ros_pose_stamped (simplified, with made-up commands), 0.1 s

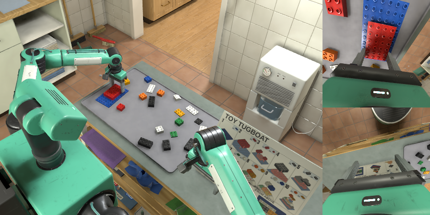R 404 -278 255, 0 0 -100, 0 100 0, 110. L 618 479 31, 1 0 -100, -18 98 0, 63. Base. Camera -74 -566 1158, 49 50 -72, 72 -69 1
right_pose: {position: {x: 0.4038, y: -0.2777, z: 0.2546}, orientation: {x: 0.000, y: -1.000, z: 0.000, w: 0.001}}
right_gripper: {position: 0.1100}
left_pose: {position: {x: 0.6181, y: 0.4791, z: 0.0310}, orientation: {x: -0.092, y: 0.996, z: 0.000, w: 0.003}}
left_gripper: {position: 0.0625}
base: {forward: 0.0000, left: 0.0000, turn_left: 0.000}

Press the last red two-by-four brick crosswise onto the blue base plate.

right_pose: {position: {x: 0.4055, y: -0.2767, z: 0.2547}, orientation: {x: 0.000, y: -1.000, z: 0.000, w: 0.001}}
left_pose: {position: {x: 0.6179, y: 0.4788, z: 0.0269}, orientation: {x: -0.092, y: 0.996, z: -0.001, w: -0.001}}
left_gripper: {position: 0.0505}
base: {forward: -0.0001, left: 0.0000, turn_left: -0.001}
